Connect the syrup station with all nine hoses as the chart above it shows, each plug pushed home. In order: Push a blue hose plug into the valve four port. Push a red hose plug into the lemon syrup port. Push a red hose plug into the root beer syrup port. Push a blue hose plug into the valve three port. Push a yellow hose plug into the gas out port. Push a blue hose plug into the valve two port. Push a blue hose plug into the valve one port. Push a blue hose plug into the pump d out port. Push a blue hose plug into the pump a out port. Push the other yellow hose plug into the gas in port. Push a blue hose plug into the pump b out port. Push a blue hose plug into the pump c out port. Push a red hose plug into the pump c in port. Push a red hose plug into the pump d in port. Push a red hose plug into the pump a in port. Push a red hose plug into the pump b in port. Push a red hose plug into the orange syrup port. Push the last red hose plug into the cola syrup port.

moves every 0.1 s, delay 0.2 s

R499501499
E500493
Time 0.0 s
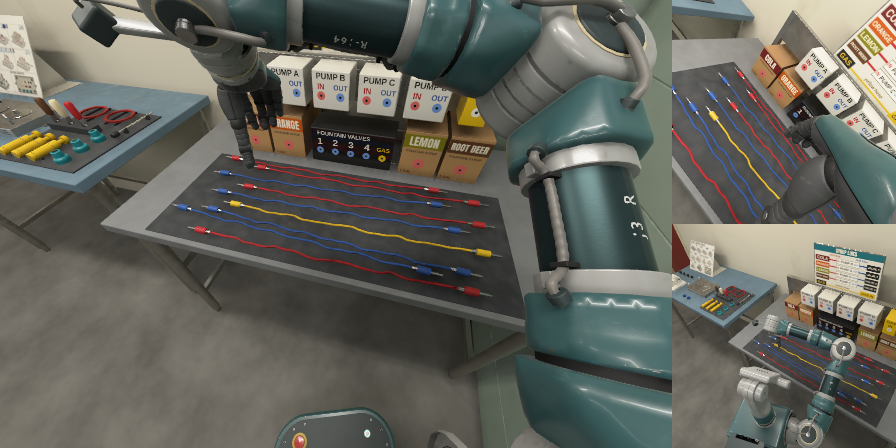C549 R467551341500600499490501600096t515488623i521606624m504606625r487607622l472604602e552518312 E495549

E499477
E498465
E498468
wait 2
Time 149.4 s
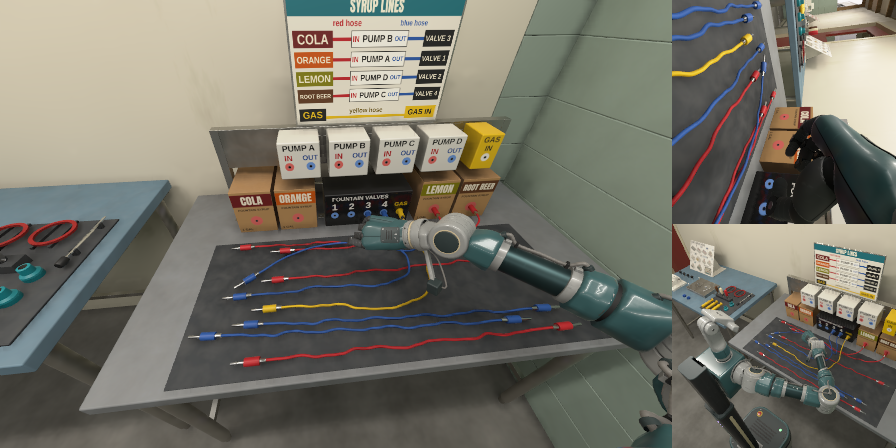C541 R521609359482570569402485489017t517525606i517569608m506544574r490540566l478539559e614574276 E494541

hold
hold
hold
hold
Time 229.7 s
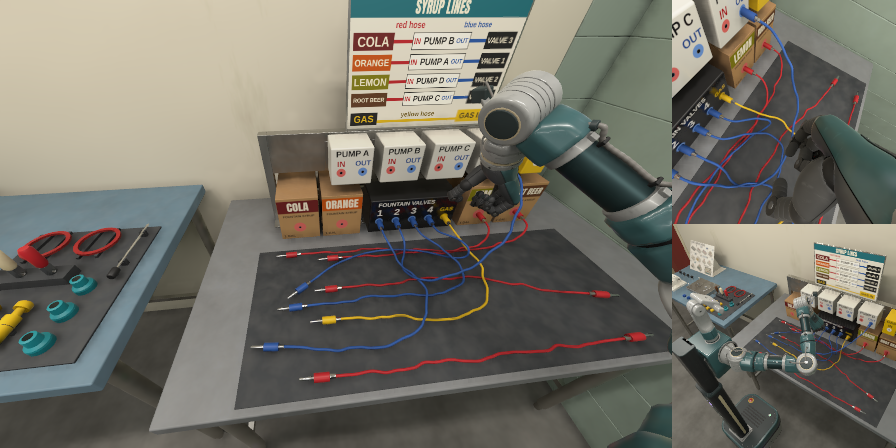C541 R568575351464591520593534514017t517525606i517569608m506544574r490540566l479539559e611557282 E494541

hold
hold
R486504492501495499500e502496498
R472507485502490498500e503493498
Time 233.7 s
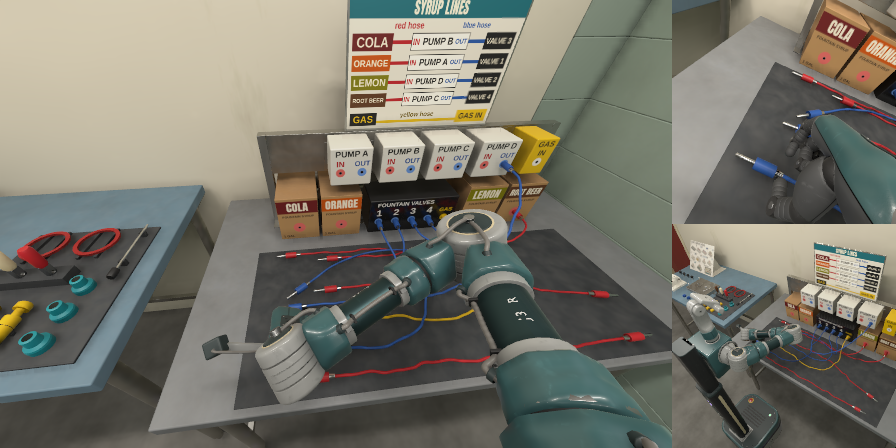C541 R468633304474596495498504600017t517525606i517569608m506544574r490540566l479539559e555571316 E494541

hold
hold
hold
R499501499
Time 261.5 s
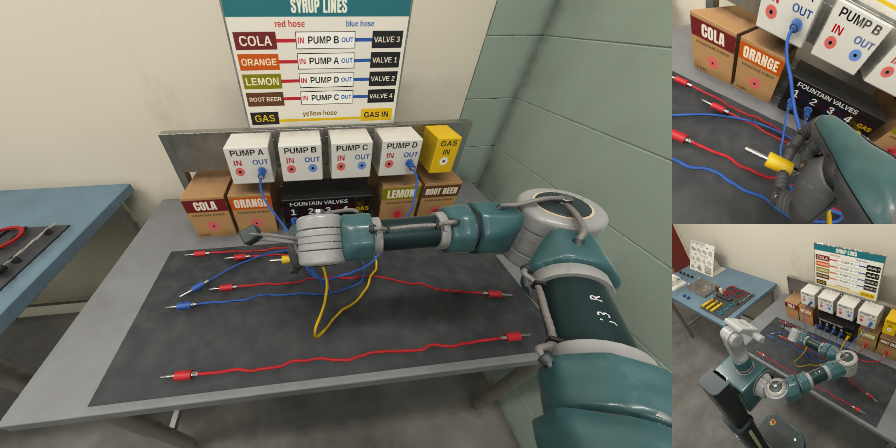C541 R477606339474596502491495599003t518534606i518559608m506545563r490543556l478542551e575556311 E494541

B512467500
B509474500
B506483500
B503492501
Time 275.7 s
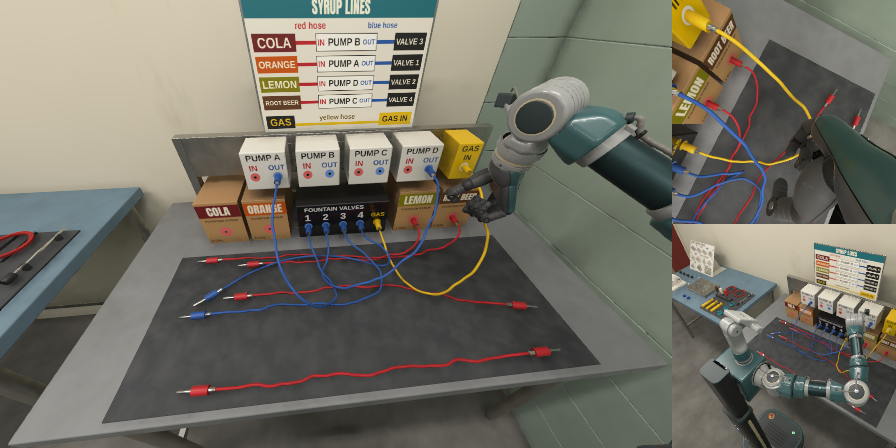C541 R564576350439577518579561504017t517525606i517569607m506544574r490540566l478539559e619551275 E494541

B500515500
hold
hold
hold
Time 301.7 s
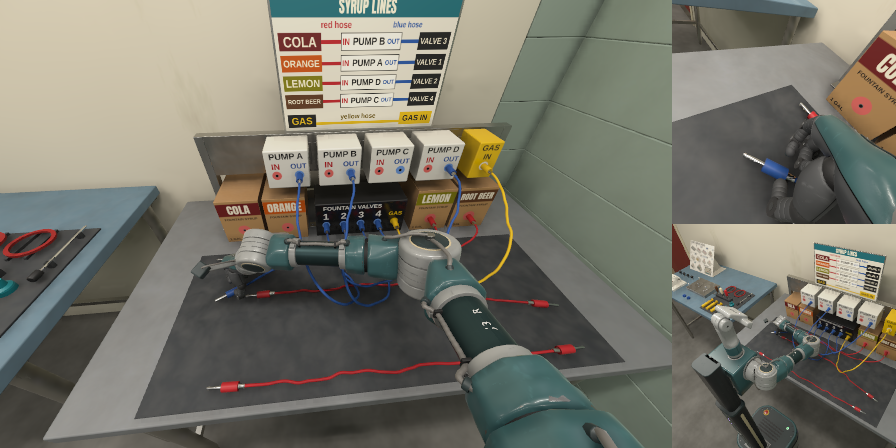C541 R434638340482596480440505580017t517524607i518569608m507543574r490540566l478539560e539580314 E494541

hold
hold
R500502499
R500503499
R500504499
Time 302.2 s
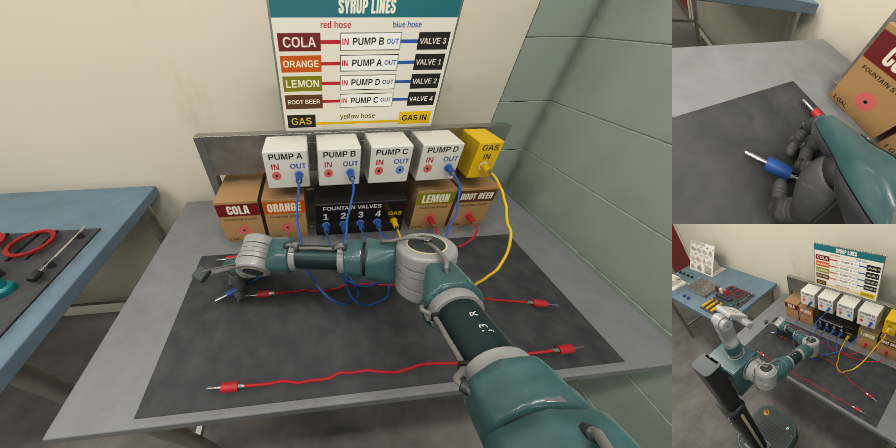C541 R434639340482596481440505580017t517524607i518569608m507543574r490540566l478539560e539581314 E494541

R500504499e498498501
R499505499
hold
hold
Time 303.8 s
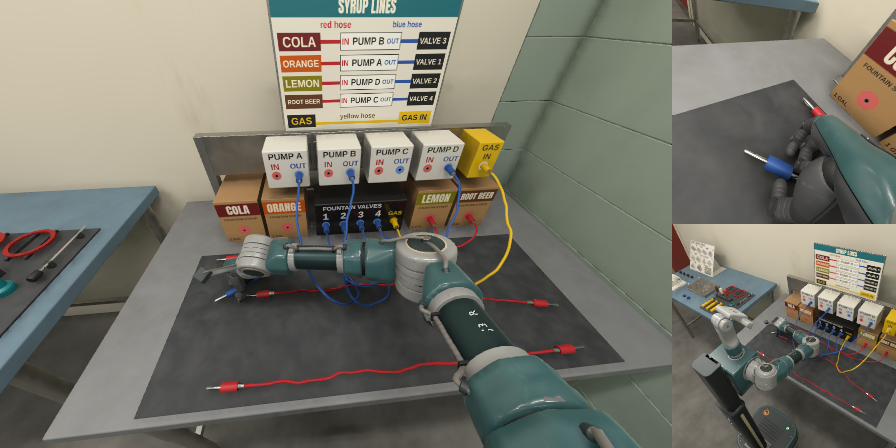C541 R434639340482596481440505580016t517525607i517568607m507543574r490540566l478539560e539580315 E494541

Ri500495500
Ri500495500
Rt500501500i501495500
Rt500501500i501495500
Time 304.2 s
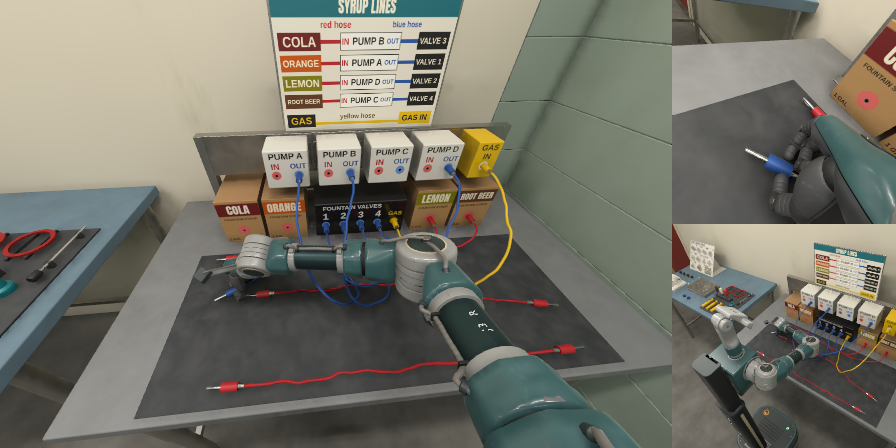C541 R434639340482596481440505580007t518530607i518561608m507543574r490540566l478539560e539580315 E494541

Rt500499500i500499500
Rt501509496i501493496m500500499r500500498l501500499
Rt502518491i503485490m500500497r500500497l501500497
Rt503524486i505480485
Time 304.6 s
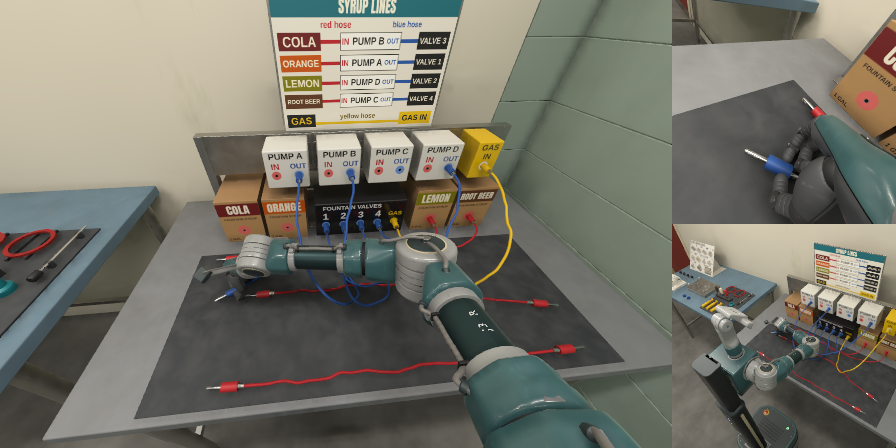C541 R434639340482596481440505580005t518531606i518559608m507543573r490540565l479539559e539580315 E494541

Rm500500497r500500497
R500495498t502524486i505478485m500500497r500500497l500500498
R500487498t502524485m500500497l500500498
R500477490m500500497r500500497l501501498
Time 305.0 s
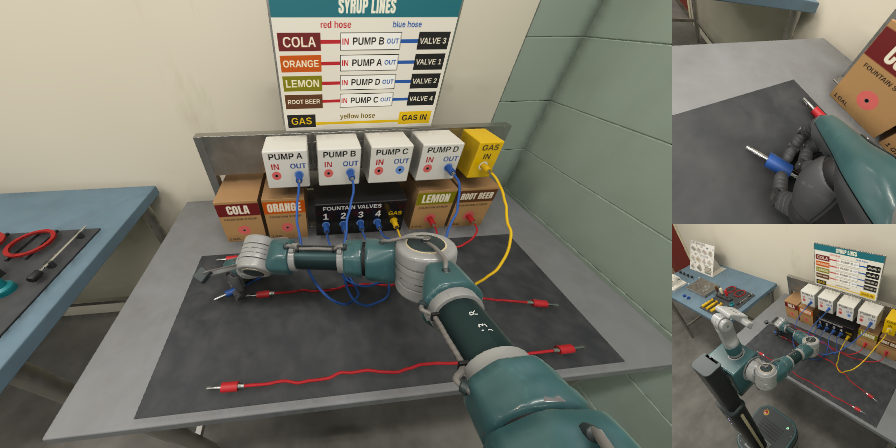C541 R434638340482596481440505580004t519532607i518559608m507543569r490540562l479540556e539580315 E494541

R501471475i505477483m500500497r500500497l501501498
R503467462e510484504
R504467457m500500497r500501497l500500498e507483504
R506467455499501500500e507482504
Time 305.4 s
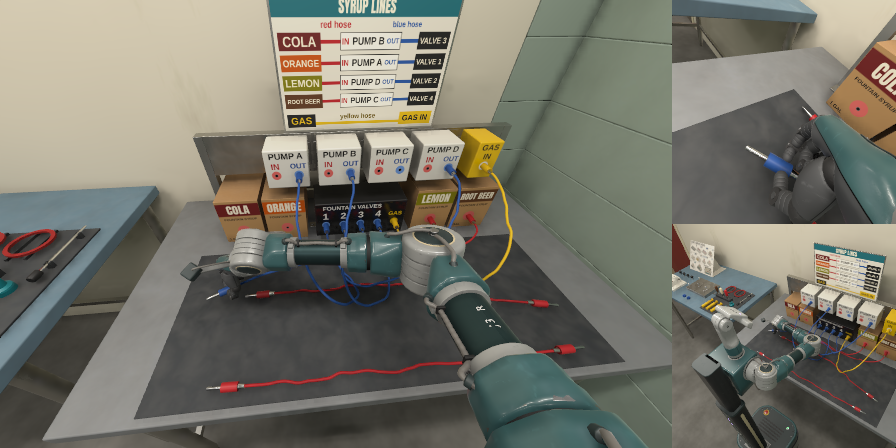C541 R435625329482597481440504580004t519533607i519559608m507544566r491540559l479541553e542575316 E494541

R511467456498503500500m500501498l499500498
R521468463497506500500
R533471474495511501500m500501499r499501499l500501499
R543475487494516502500
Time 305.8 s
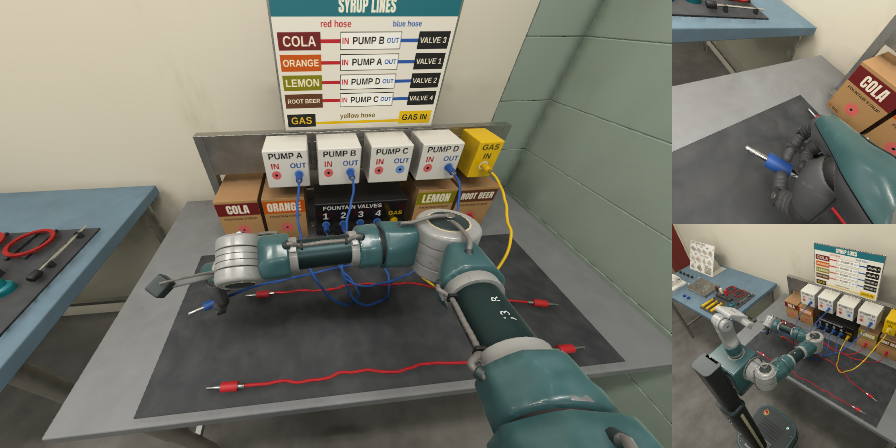C541 R440613314480596480444505583004t519533607i519559608m507544564r491541557l478541552e546568317 E494541

R547481497494518502500
R547486504493518502500r500502499e542493492
R547489508493518502500e543494489
R548489509493518502500e544494486
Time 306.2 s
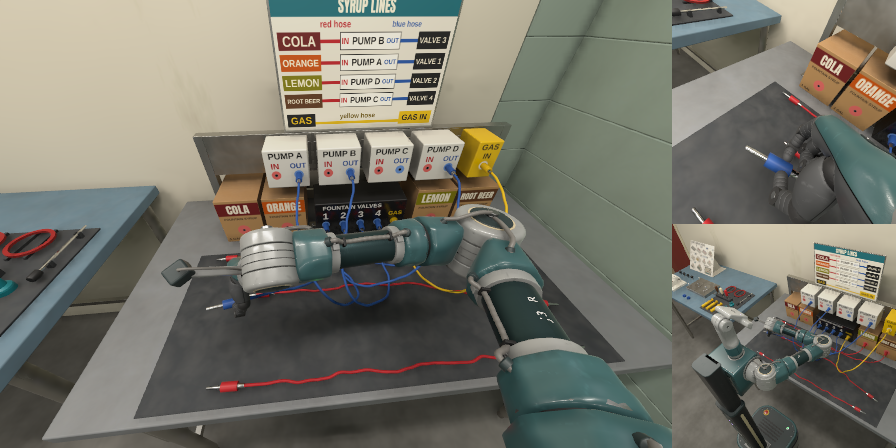C541 R461603313471593478468512594004t519533607i519559608m507545563r490542556l478541551e562566315 E494541

R548489508493518502500e543493484
R547488508493518502500
R546488508494518502500
R546488507494518502500
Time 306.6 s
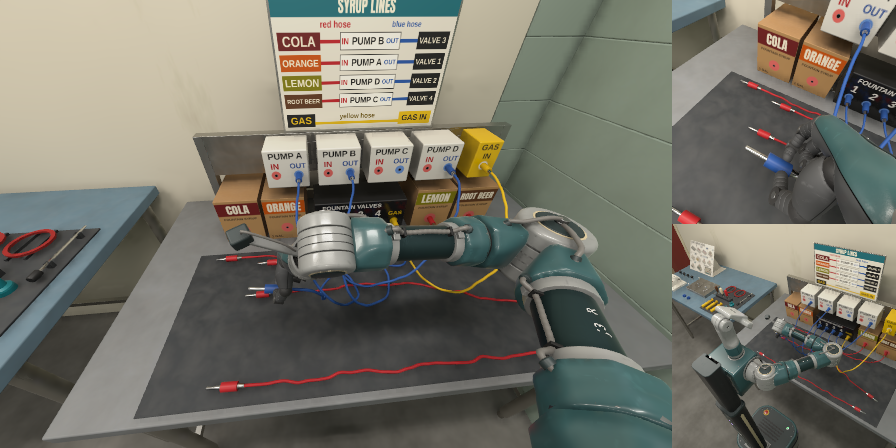C541 R478598316462590478491520598004t519533607i519559608m507545563r490543556l478541551e581563309 E494541

R546489507494518502500
R546489508493518502500
R546489508493518502500e534490470
R544489508494518502500e530487470
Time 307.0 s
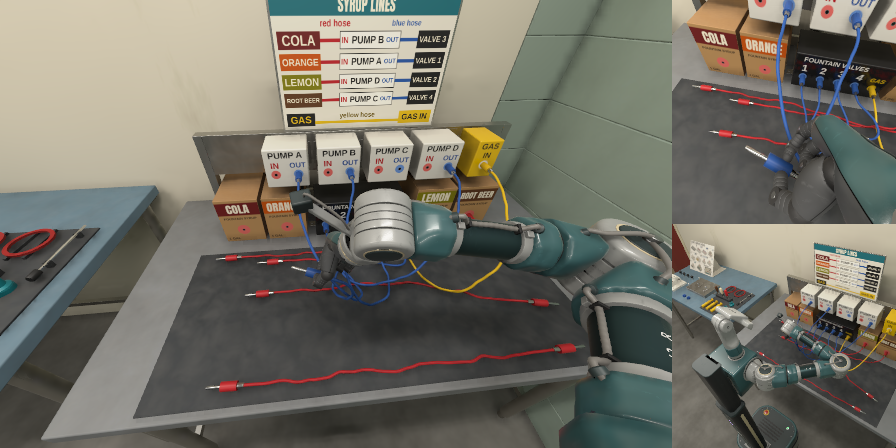C541 R497593320454587481515528595004t519533607i519559608m507545563r490543556l478541551e597561298 E494541

R541489509494518502500
R538491512494518502500
R536491514494518502500
R533492515494518502500
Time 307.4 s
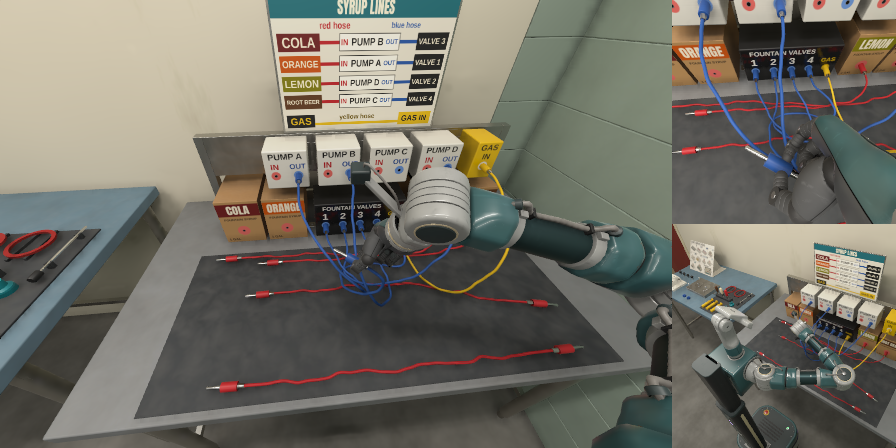C541 R517588325446583488541539583004t519533607i519559609m507545563r490543556l478541551e609558286 E494541

R530493516494518502500
R527494517494518502500
R525495519494518502500
R523496520493518502500
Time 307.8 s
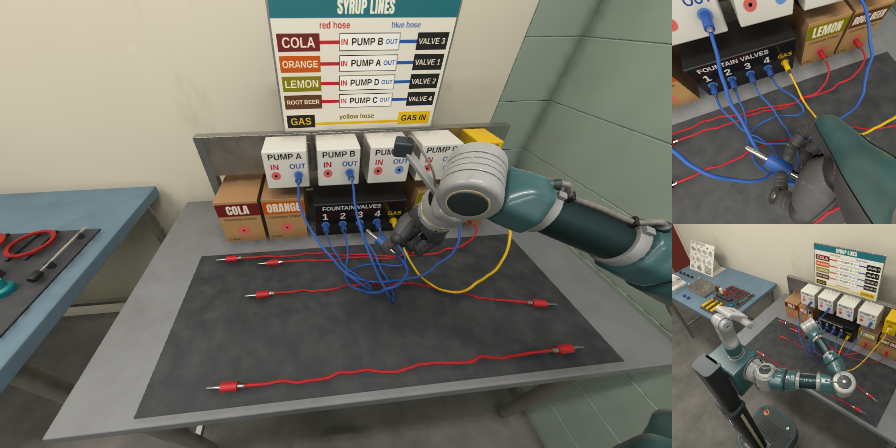C541 R528585332441581495557546568004t519533607i519559609m507545563r490543556l478541551e613557280 E494541

R520496521494518502500
R518496522494518502500
R517497522494519502500
R517497523494519502500
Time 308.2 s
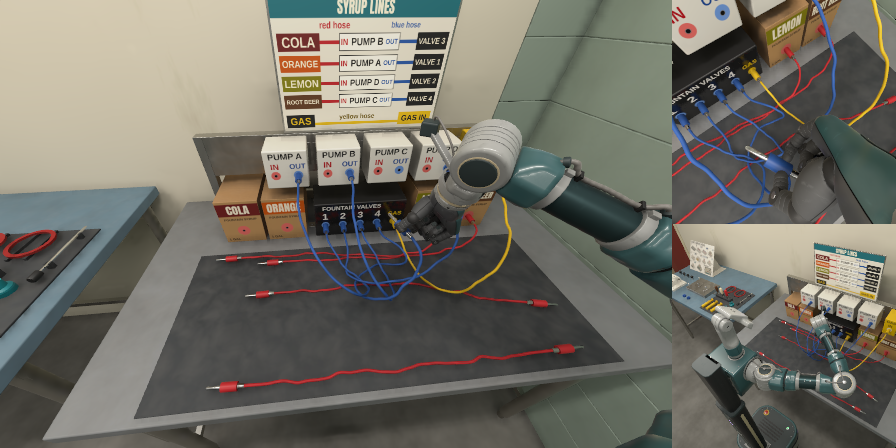C541 R537583341438578503571554546004t519533607i519559609m507545563r490543556l478541551e612557280 E494541

R517497525494518502500
R515497529494518502500e491496513
R513498535495517502500e487495518
R509499539496513501500e483497522
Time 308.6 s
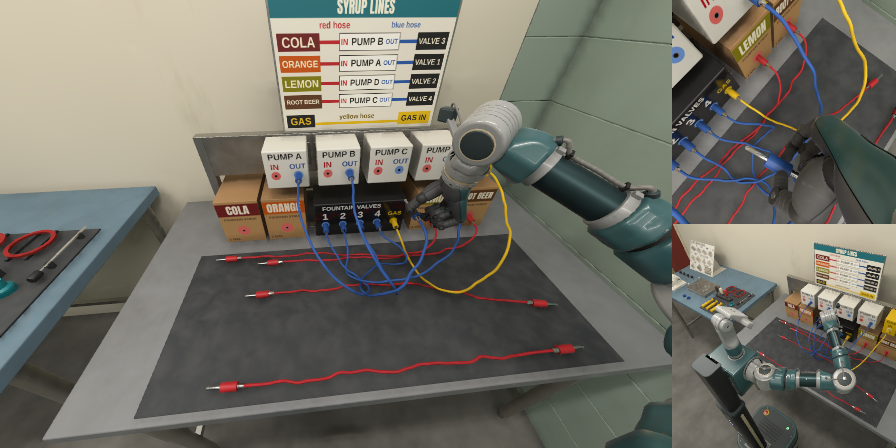C541 R545582355438577514578560517004t519533607i519559609m507545563r490543556l478541551e609556285 E494541

R504501540498508500500e480499524
R499502535e481498521
R497502527e484498516
R497501517e490499510
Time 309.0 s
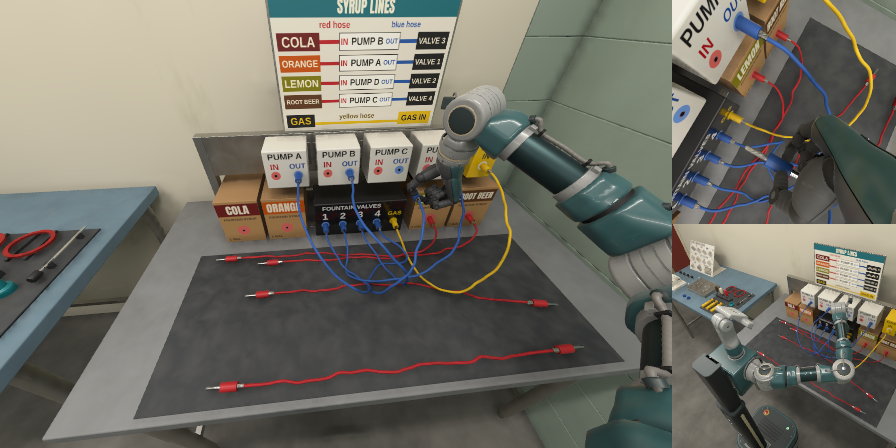C541 R547582369439577517579561507004t519533607i519559609m507545563r490543556l478541551e601555294 E494541

Re495500504
hold
hold
hold
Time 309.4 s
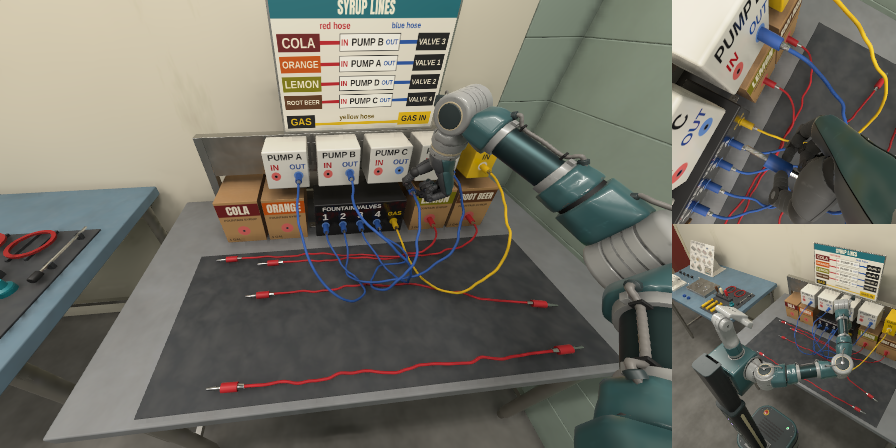C541 R546583374439577518579561508004t519533607i519559609m507545563r490543556l478541551e598555296 E494541

hold
hold
hold
hold
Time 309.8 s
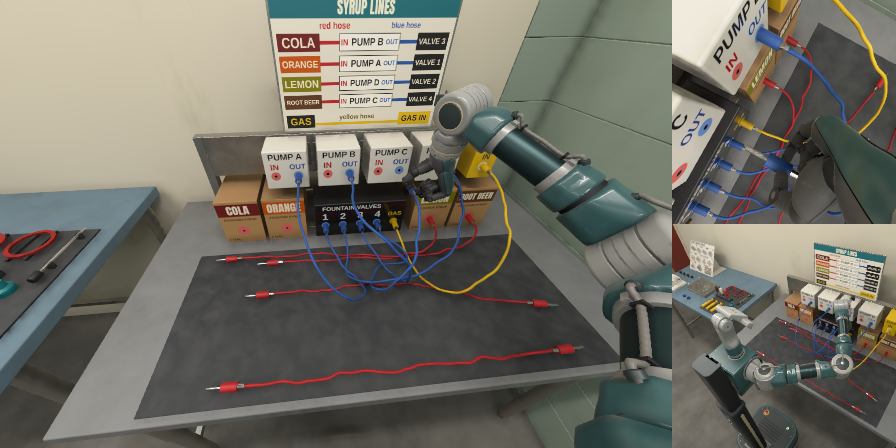C541 R546583374439577518579561508004t519533607i519559609m507545563r490543556l478541551e598555296 E494541

R499502513500499500500
R498503527501498500500
R496504530501498500500
R497502523
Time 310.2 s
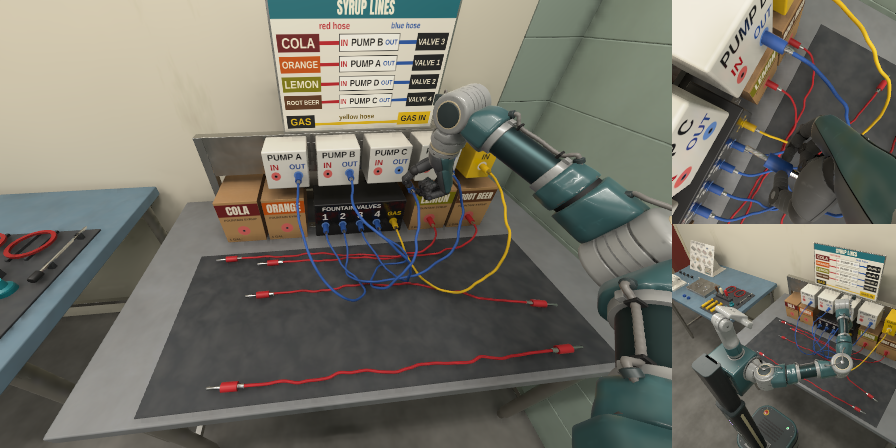C541 R546584382438577517579561510004t519533607i519559609m507545563r490543556l478541551e595555299 E494541

R498500512
R499500503501500500500
R499500499
hold
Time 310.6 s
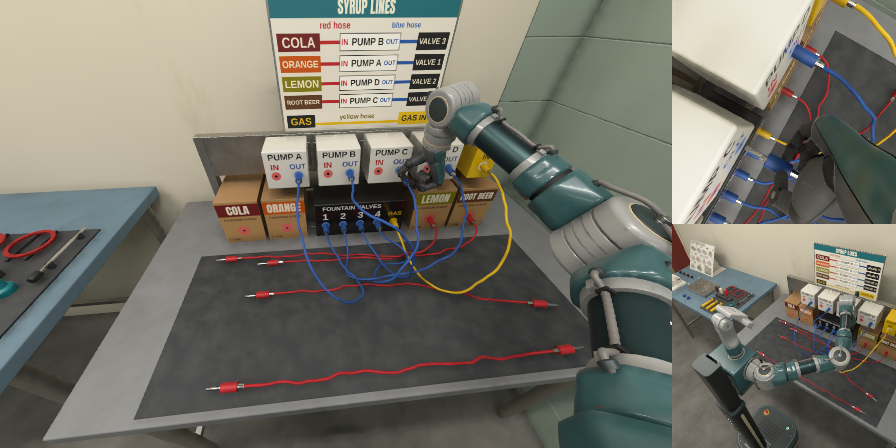C541 R546584386438576517578561510004t519533607i519559609m507545563r490543556l478541551e590555303 E494541

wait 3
R498500500
hold
Rt501523486i505476482
hold
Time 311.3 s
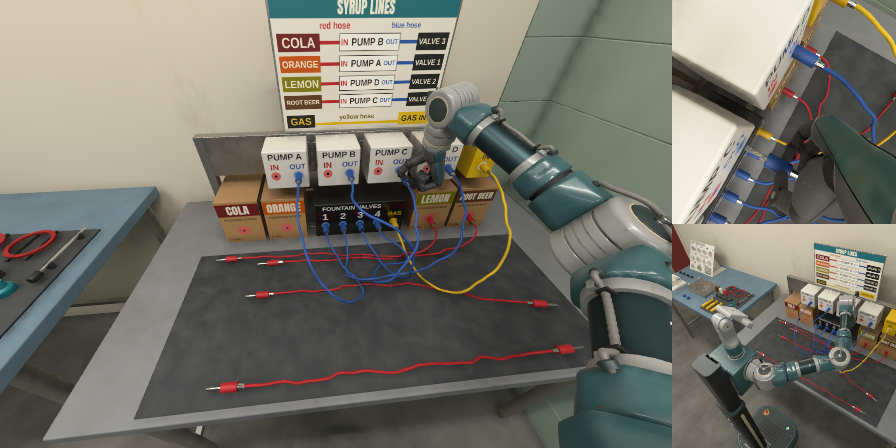C541 R545584387438576518578561511004t519533607i519559609m507545563r490543556l478541551e590555303 E494541

hold
hold
R499500500
R499500501
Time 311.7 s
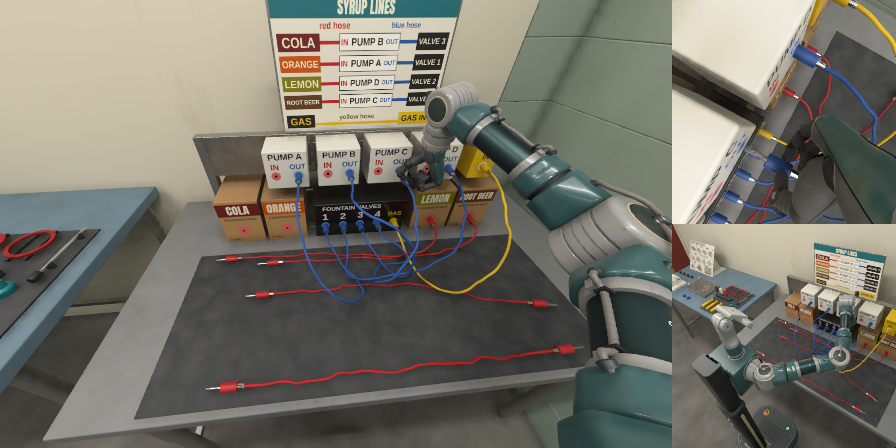C541 R545584387438576518578561511004t518533607i518559609m507545563r490543556l478541551e590555303 E494541

R499500503
R499500503
R499500504
R498499504
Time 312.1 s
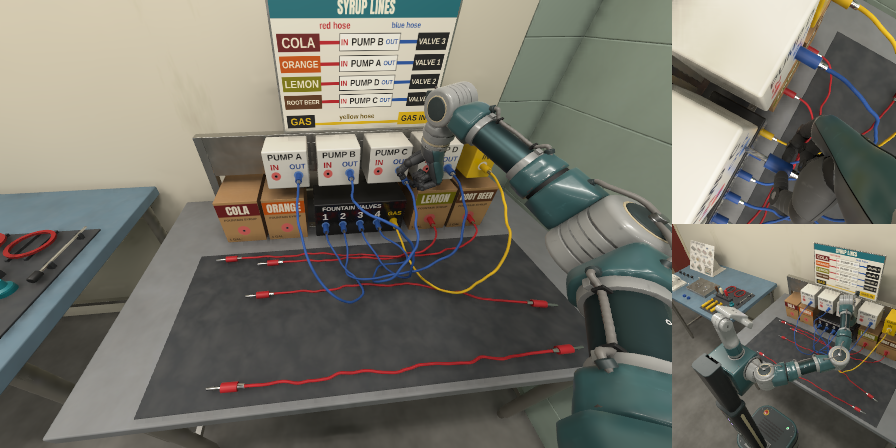C541 R545584388438576518578561510004t518533607i518559609m507545563r490543556l478541551e589555304 E494541

R498500504
R499500504
R499500504
R498500504
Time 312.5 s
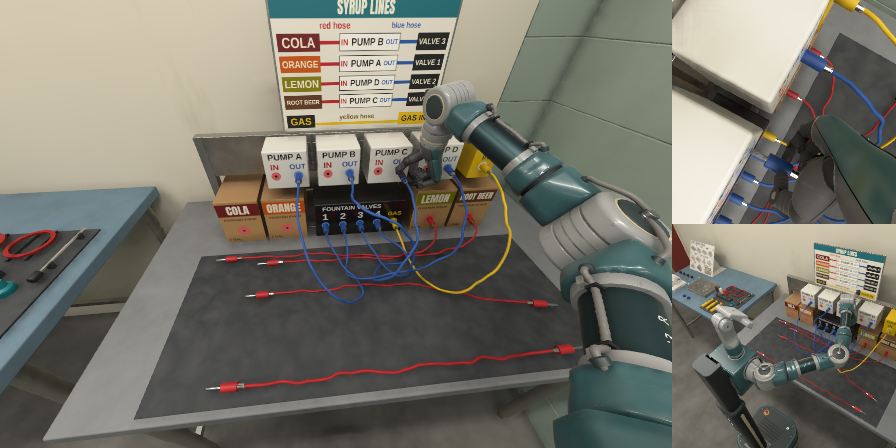C541 R545584390438576517578561510004t518533607i518559609m507545563r490543556l478541551e587554305 E494541

R499500499
R499500497
R499500498
hold
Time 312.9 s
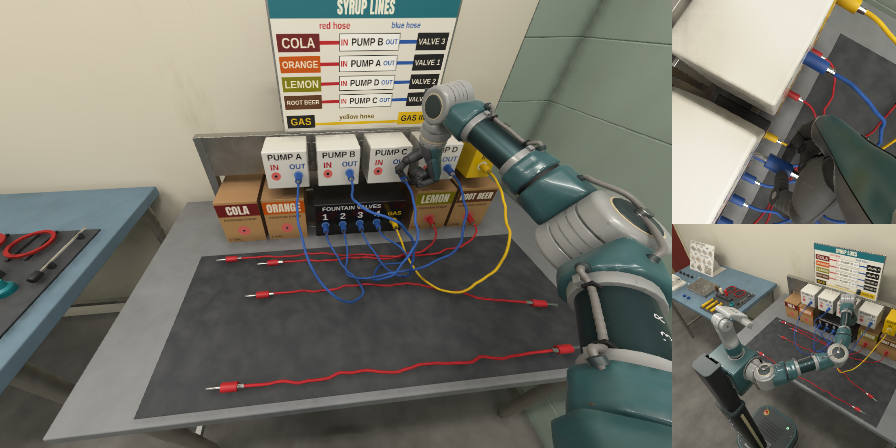C541 R545584390438576518578561510004t518533607i518559609m507545563r490543556l478541551e587554305 E494541

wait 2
R498499500
R498499501
R498499503
R497499506
R497500508
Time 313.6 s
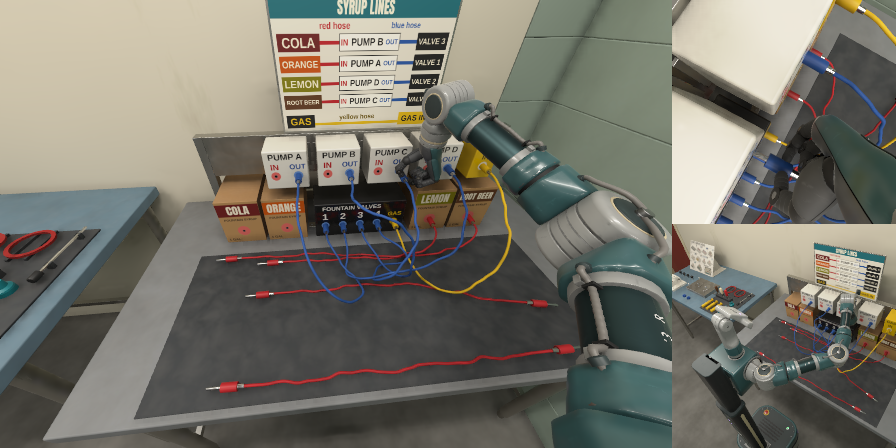C541 R545584391438576517578561510004t518533607i518559609m507545563r490543556l478541551e586554306 E494541

R496500509
R497499509
R496499511
R496500513
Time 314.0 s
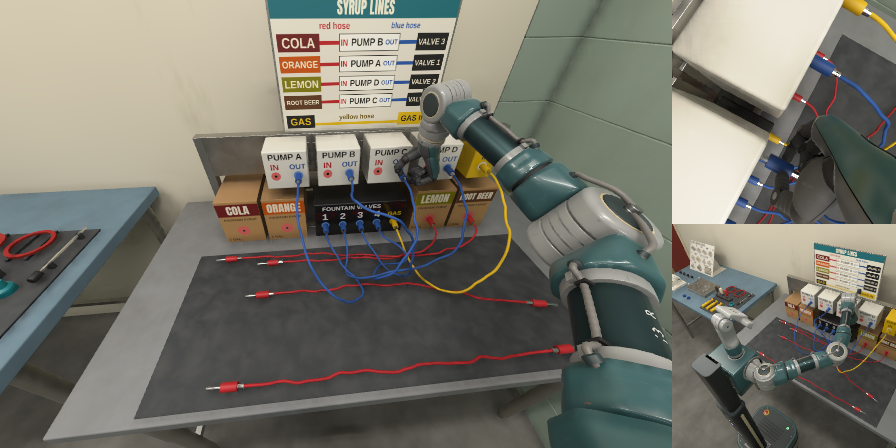C541 R545584394438577517578561510004t516533607i518560609m507545563r490543556l478541551e583553308 E494541

R496500513t507522485i506477482
R497500509
hold
hold
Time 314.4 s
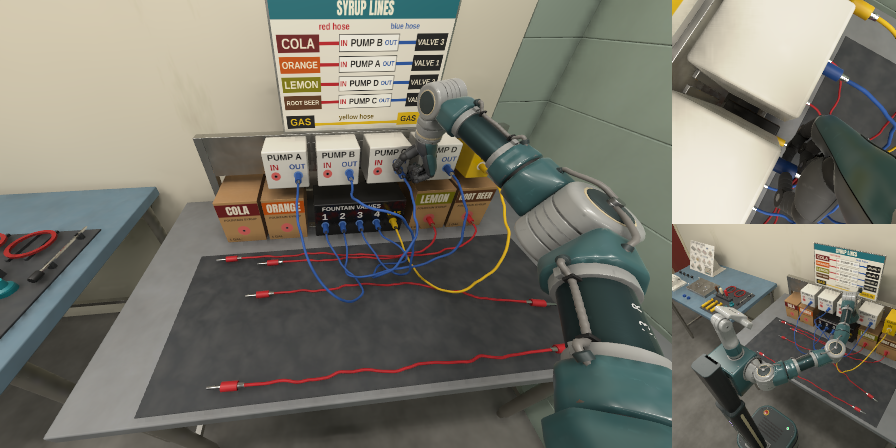C541 R544584397438576517578561510003t513534606i518560609m507545563r490543556l478541551e579553310 E494541

R499500499
R501500494
R501500494
hold
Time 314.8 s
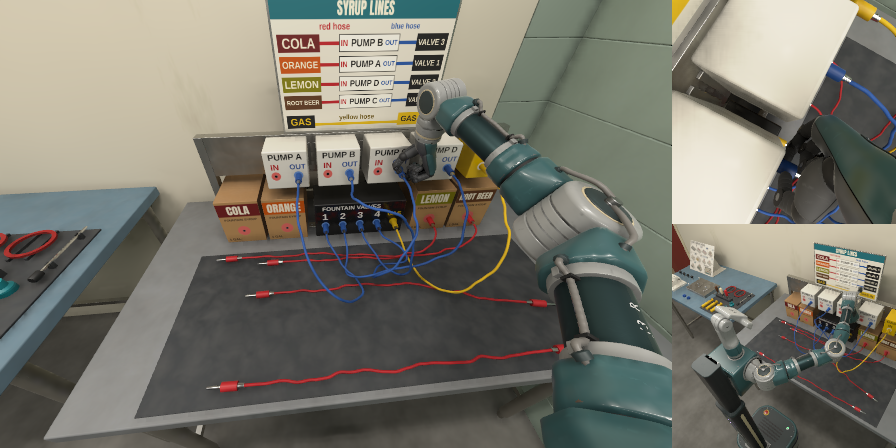C541 R544584396438576518578561510003t515534606i518560609m507545563r490543556l478541551e581553308 E494541

hold
hold
R499500498 B500500500
hold
hold
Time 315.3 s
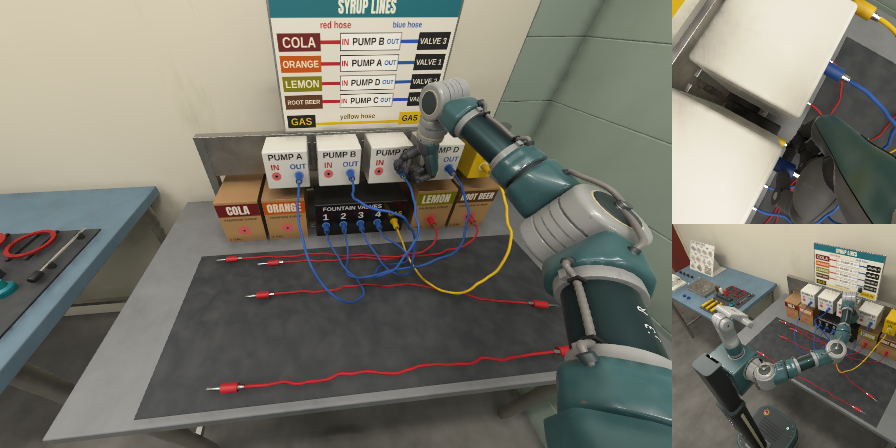C541 R545584396438576518578561511003t516534606i518560609m507545563r490543556l478541551e582553308 E494541

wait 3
Rt503522486
hold
Rt503522487i505478484
Rt501511494i502488493
Rt501500500i500499500
Rt500499500i500501500
Rt501498500i500501500
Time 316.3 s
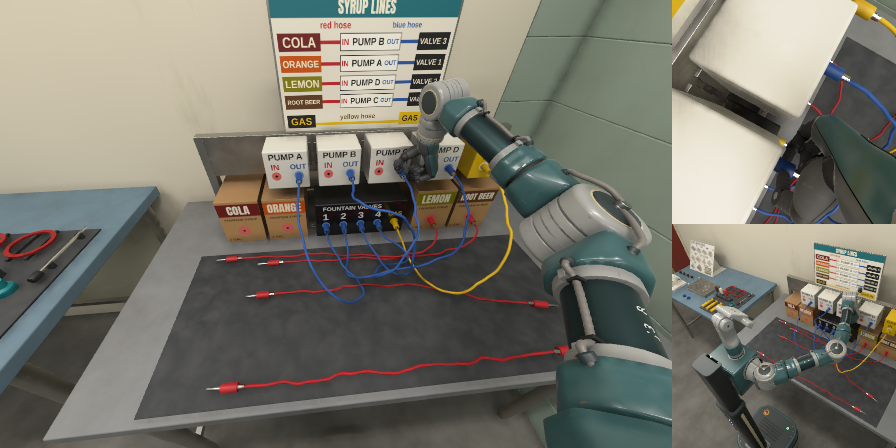C541 R545584396438576518578561511004t516533607i518560609m507545563r490543556l478541551e582553308 E494541

Rt500497499i500502499
Rt500496500i500503499
Rt500491500i499509499m500499504r500499502l501498502
Rt500494501i499507499m500498507r500498506l500498505
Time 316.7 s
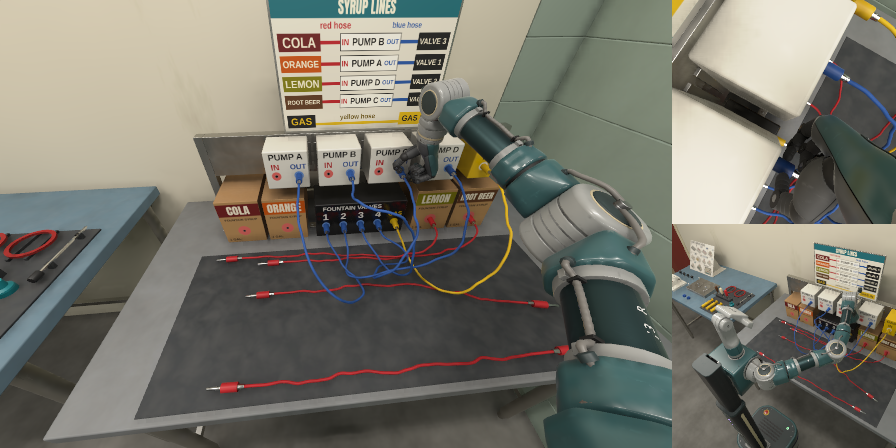C541 R545584396438576518578561511010t516529606i518564608m507545563r490543556l478541551e582553308 E494541

Rm500498508r500498504l501498505
Rt501500500m500500506r500497504l500499503
R503496495i500499500m500501504r500499505l500500502
R508491489l500500502
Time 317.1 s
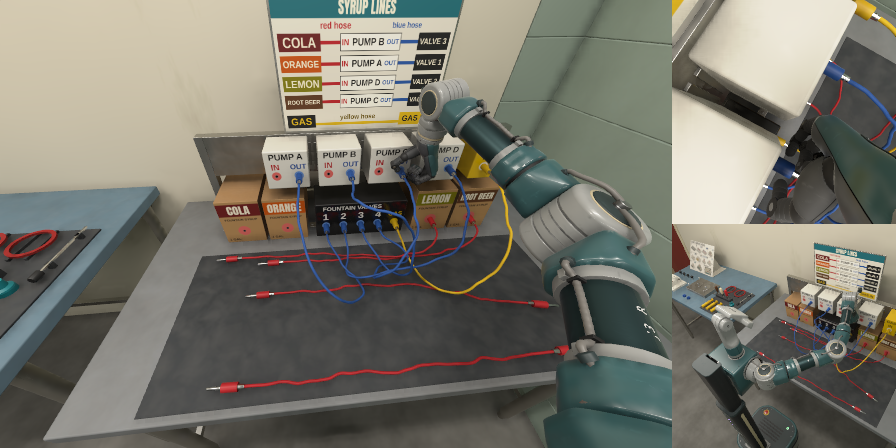C541 R545584396438576518578561511017t516524607i517570608m507543571r490541561l479539556e582553308 E494541

R512487479t500501500
R511486471r500500502l501500502
R507489462m500500501
R502494455
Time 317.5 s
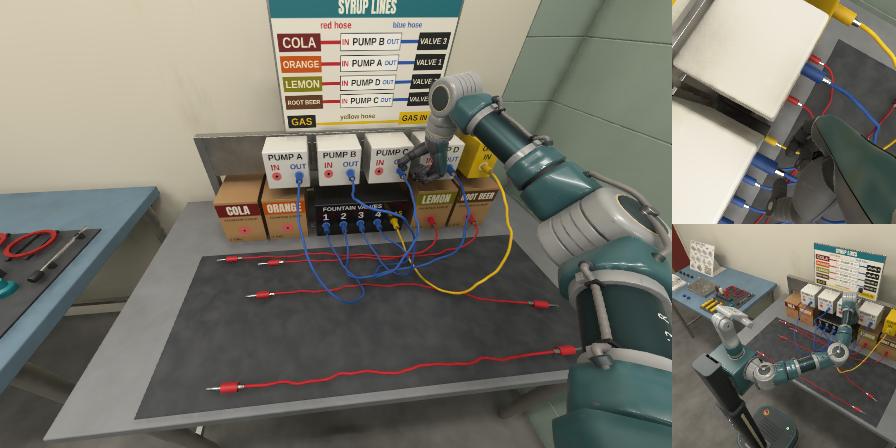C541 R549579388438576518578561511016t517525607i517569608m507544573r490540565l479539558e589553303 E494541

R500497451l500500501
R499497450e528502475
R499497450e526499473
R499498450e524498473
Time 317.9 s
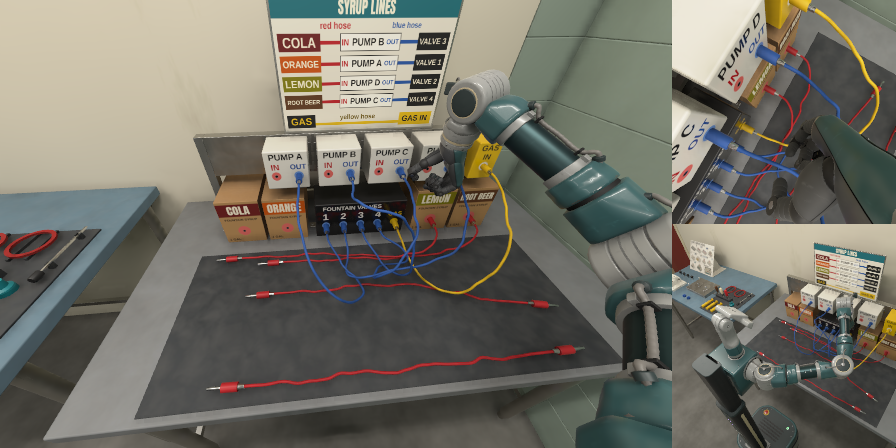C541 R550577369438576518579561511016t517525607i517569608m507544574r490540566l479539559e602555293 E494541

R499498456
R498498465
R498499478
R499500490
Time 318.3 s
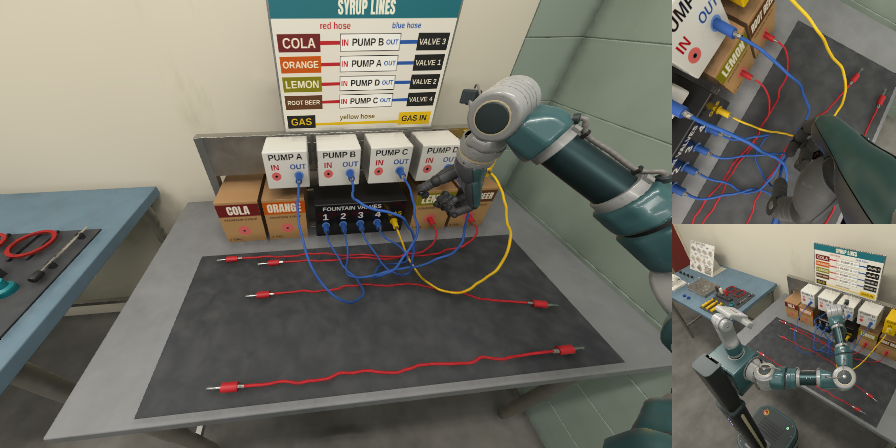C541 R550576351438577518579561511016t517525607i517569608m507544574r490540566l479539560e610555283 E494541

hold
hold
hold
hold
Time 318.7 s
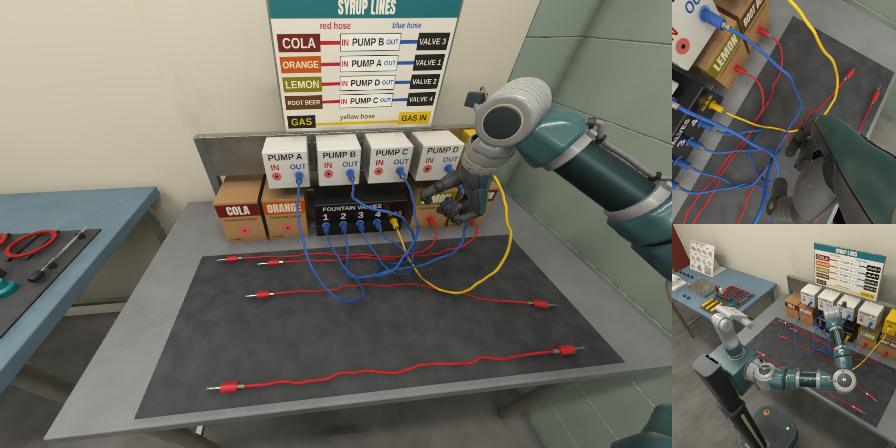C541 R550576349438576518578561511016t517525607i517569608m507544574r490540566l479539560e611555282 E494541

R499500498
hold
hold
R500500499
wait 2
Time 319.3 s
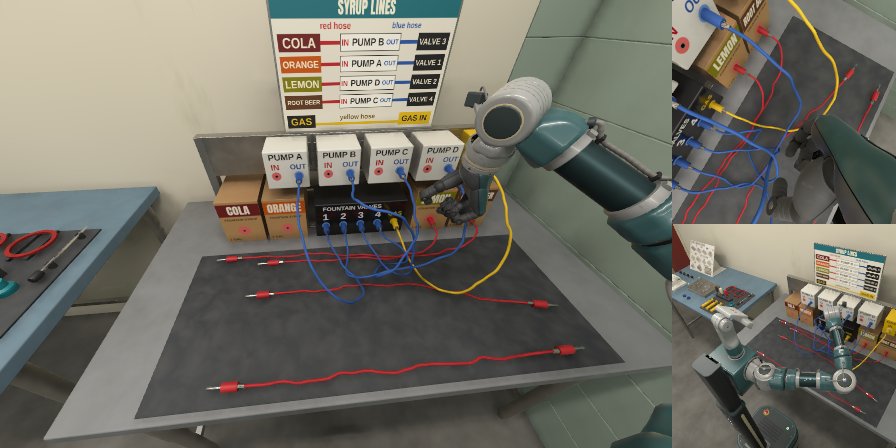C541 R550576349438577518578561511016t517525607i517569608m507544574r490540566l479539560e611555282 E494541

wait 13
R484499498502495499500
R469498497504490497500
R455498497505486495500
R448498496506484495500
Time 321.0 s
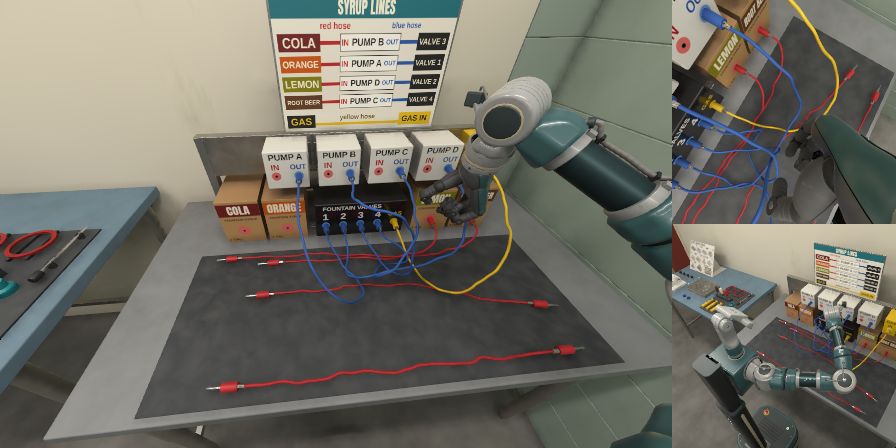C541 R544575348438577515579559518016t517525607i517569608m507544574r490540566l479539560e609555285 E494541

R445497496507483495500
R445498495507483494500e473495527
R445499494507483494500e469492527
R444499494507482495500
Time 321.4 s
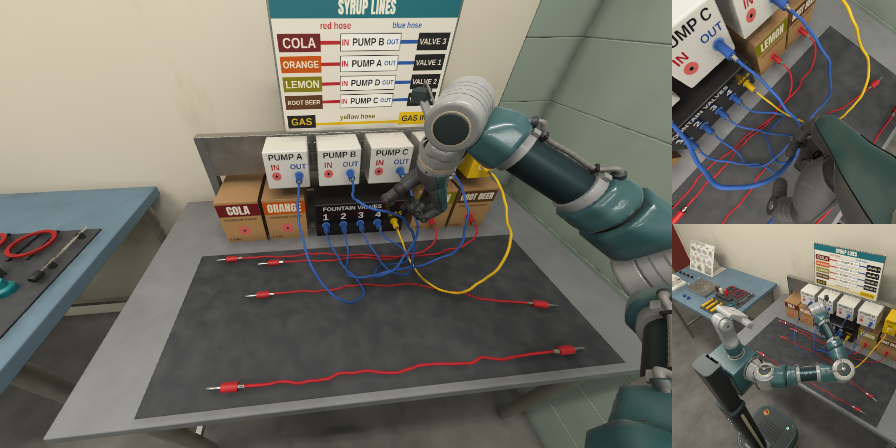C541 R522574347442581508576550541016t517525607i517569608m507544574r490540566l479539560e598554296 E494541

R445499494507482495500
R445499495507483495500
R445499494507483495500
R444500494507483495500
